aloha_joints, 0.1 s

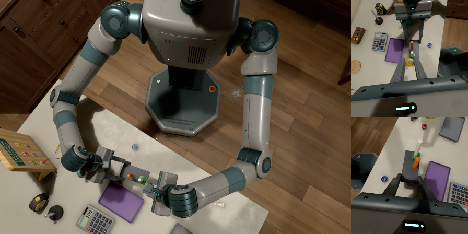R joints 41 38 -29 110 -104 98 -32, 580 -188 94, 7 47 -88, 99 -16 -1, 58. L joints 66 12 -48 93 -102 98 -25, 619 -64 210, -3 -49 -87, -100 6 0, 29. Torso joints 672. Base. Camera 557 31 1120, -23 -4 -97, -16 99 0
[1.156, 0.209, -0.830, 1.619, -1.783, 1.718, -0.431, 0.23, 0.714, 0.655, -0.514, 1.918, -1.818, 1.718, -0.557, 0.45, 0.672, 0.000, 0.000, 0.000]

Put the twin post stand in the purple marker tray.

[1.184, 0.151, -0.857, 1.549, -1.773, 1.703, -0.495, 0.00, 0.768, 0.612, -0.546, 1.858, -1.822, 1.719, -0.584, 0.37, 0.672, 0.000, 0.000, 0.000]
